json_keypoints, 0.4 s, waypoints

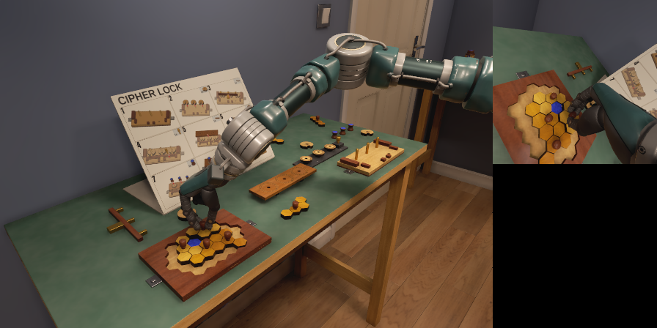R 694 -103 42, -2 0 -100, 94 -33 -2, 8, tips 15 34 124, 24 56 125, 6 58 125, -10 40 65, -22 39 58. Base. Camera 583 483 461, 2 -90 -44, -100 -1 -3
{"arm": {"points": [696.5, -102.7, 161.6, 681.4, -98.3, 41.8, 707.5, -107.5, 41.4], "thumb": [14.8, 34.1, 124.2], "index": [23.6, 55.5, 125.5], "middle": [6.1, 58.0, 125.2], "ring": [-9.5, 40.4, 64.9], "little": [-21.6, 38.9, 58.5]}, "base": [0.0, 0.0, 0.000]}

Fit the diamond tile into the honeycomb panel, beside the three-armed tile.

{"arm": {"points": [695.5, -101.7, 157.7, 681.8, -97.6, 37.9, 704.9, -106.0, 37.5], "thumb": [15.0, 36.0, 123.7], "index": [23.2, 54.2, 125.0], "middle": [6.1, 57.2, 124.7], "ring": [-9.6, 40.5, 65.3], "little": [-21.2, 39.0, 58.7]}, "base": [0.2, 0.0, 0.000]}
